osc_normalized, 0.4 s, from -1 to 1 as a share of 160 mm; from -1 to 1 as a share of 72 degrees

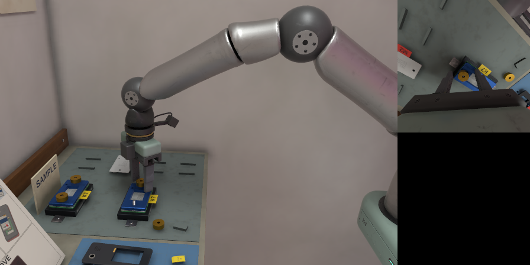R 679 -75 906, 0 0 -100, -67 74 0, 52. Base. Camera 523 627 1337, 2 -92 -38, -100 -4 4

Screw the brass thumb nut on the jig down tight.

[-0.003, -0.002, -0.002, -0.001, 0.001, 0.715, 0.05, 0.000, 0.000, 0.000]
